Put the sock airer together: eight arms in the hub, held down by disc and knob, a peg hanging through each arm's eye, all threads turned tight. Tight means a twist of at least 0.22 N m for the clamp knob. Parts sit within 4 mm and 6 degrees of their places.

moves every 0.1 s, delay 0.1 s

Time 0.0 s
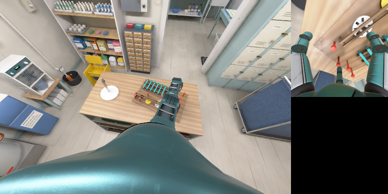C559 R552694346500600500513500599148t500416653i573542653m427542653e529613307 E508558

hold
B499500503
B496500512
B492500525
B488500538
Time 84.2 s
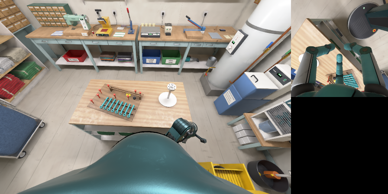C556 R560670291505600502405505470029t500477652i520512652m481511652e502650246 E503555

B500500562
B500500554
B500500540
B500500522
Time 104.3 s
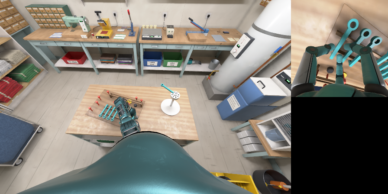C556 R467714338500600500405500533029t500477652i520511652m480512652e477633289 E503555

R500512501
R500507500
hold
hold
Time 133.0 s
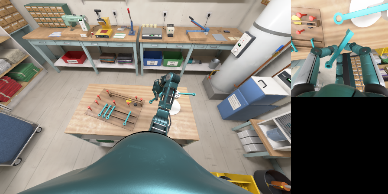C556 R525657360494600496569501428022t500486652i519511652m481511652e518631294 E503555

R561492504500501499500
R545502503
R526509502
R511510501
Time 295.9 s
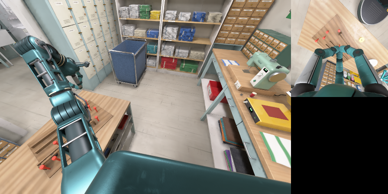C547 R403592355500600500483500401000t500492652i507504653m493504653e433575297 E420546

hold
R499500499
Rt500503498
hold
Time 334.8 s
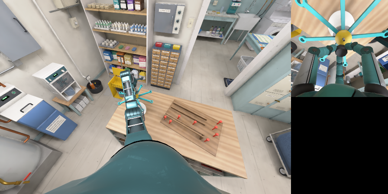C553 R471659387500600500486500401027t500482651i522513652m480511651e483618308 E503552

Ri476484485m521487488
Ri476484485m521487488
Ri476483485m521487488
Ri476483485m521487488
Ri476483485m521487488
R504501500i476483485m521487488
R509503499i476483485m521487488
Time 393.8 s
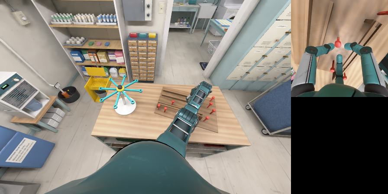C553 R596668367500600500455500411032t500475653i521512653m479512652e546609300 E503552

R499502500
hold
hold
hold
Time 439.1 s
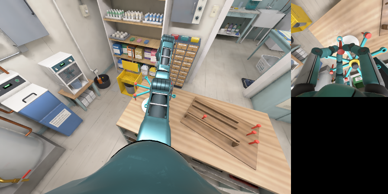C553 R528615407506600507510507401014t500488651i515509651m486508651e515583325 E503552

Ri463488473m536490474
Ri463488473m536490474
Ri463488473m536490474
Ri463488472m537490474
Ri463488472m537490474
Ri463488472m537490474
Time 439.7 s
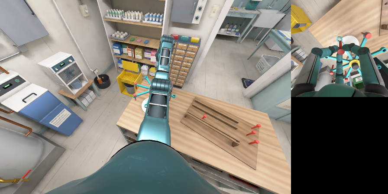C553 R528615407506600507510507401014t500488651i515509651m486508651e515583325 E503552

Ri463488472m537490474
R500501501499500502500i463488472m537490473
R501502502499499503500i463488472m537490473
R502504504498499504500t500511494i463488472m537490473
R503507504498500504500i463488472m537490473
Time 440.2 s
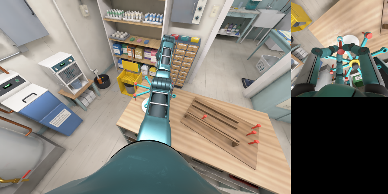C553 R529616407503600505511505401014t500488651i515509651m486508651e516579325 E503552

R502510503498500503500i463488472m537490473
R501513501i463488472m537490473
R500519501i463488472m537490473
R499527501i463488472m537490473
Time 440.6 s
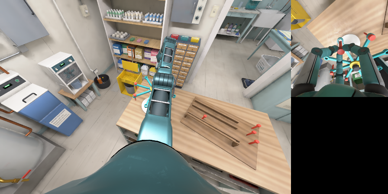C553 R529620408500600503511503401014t500488651i515509651m486508651e517576326 E503552

R499528502i463488472m537490473
R498525502i463488472m537490473
R499516501i463488472m537491473
R500509500i463488472m537491473
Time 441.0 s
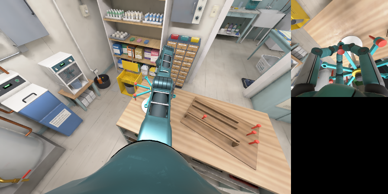C553 R528632409500600503511503401014t500488651i515509651m486508651e517581325 E503552

R500503500i463488472m537491474
R500501500t500511495i463488472m537491474
Ri463488472m537491474
Ri463488472m537491474
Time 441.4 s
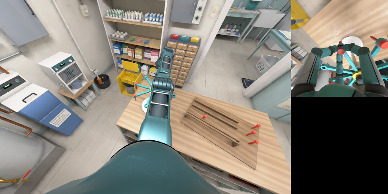C553 R528633409500600503511503401014t500488651i515509651m486508651e517581325 E503552

Rt500510495i466486474m534488475
Rt500504498i483494491m516494492
Rt500499500i500500501m500500501
Ri501500500m499500500
Rt500498500i501500500m499501500
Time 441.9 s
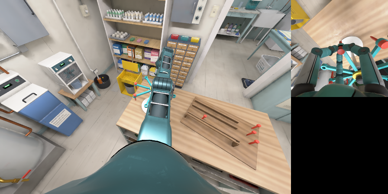C553 R528633409500600503511503401017t500487652i517510652m484509653e517581325 E503552

Rt500498500i501500499m499501499
Rt500496500i502501499m498501499
R500498500t500491501i506503500m494503500
R500495500i506504500
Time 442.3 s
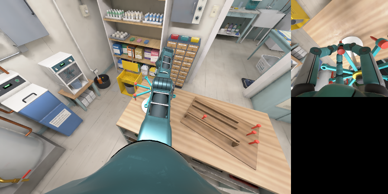C553 R528633409500600504511503401021t500484652i518511652m483510652e517581325 E503552

R500488499t500494501i503502501m497502501
R501481499t500497500i500500501
R511476491i498499501
R525474480i498499500
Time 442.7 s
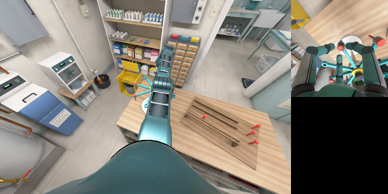C553 R529627408500600504511504401034t500476653i523513653m478513653e518581325 E503552

R538484469500502501500
R547497462500505501500
R550509459499509501500
R550516459498512500500
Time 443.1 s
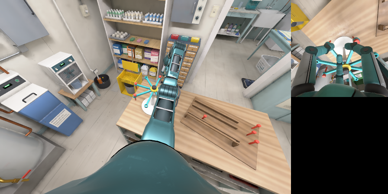C553 R543621397500600505507505400033t500475652i522512652m478513653e525591320 E503552

R548521460498515500500
R547523461498516501500
R547525462498516501500
R547526462498515500500
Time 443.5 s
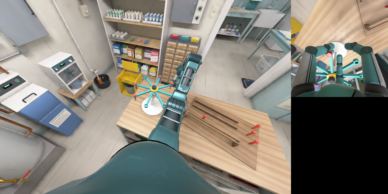C553 R564629380499600503487503401033t500475652i522512652m478512653e535604310 E503552

R547528462499514500500
R546528463499513500500
R545529463498512500500
R545529463499511499500
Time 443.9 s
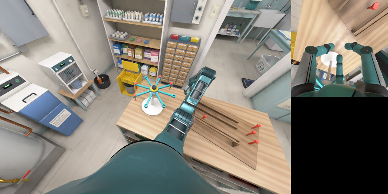C553 R586642362499600501464501407033t500475652i522512652m478513653e544614297 E503552

R545531463499511499500
R544531464499511500500
R542531466499510500500
R539531469500509499500
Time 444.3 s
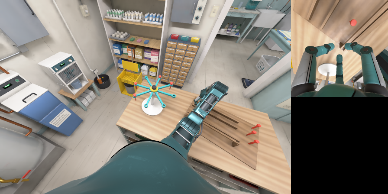C553 R603654348499600500451499413033t500475652i522512652m478512653e550616290 E503552

R529528476500507499500
R516522486500505499500
R506515495
R501510499
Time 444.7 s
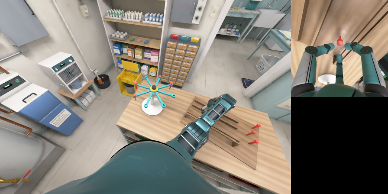C553 R616666338499600500442499419033t500475652i522512652m478512653e554617284 E503552

R500504500
hold
R500500500
hold
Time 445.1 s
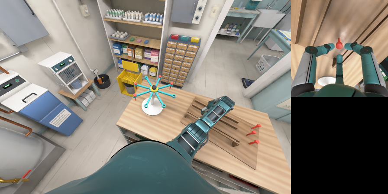C553 R616668338500600500441500419033t500475652i522512652m478512653e554617284 E503552

hold
R500504501
R500508501
R500511501
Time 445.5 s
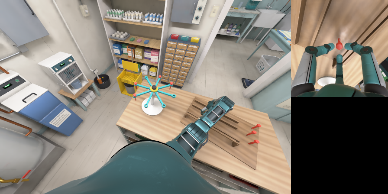C553 R616669338500600500441500419033t500475652i522512652m478512653e554617284 E503552

R500513500
R500511500
R500506500
R500502500
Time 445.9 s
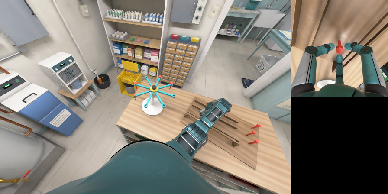C553 R616674338500600500441500419033t500475652i522512652m478512653e554617284 E503552

hold
hold
R500500500t500505500i496498500m505497500
hold
Rt500505500i496498500m505497500
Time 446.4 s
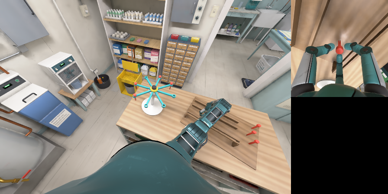C553 R616674338500600500441500419029t500478652i520512652m480511653e554617284 E503552

Rt500505500i496497500m505497500
Rt500505500i496497500m505497500
R500499500t500505500i496497500m505497500
R500497500t500504498i494497497m507496497
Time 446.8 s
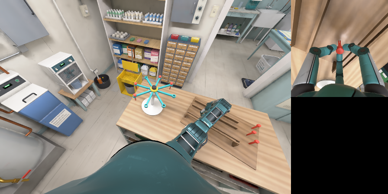C553 R617674338500600500441500419019t500483653i516509653m485509653e554617284 E503552

R500493500t500514492i481489488m519489487
R499484500t500523486i470483478m530483477
R497473502500499500500t500526483i468481474m532481473
R489460507500496500500t500525484i468482475m531482474
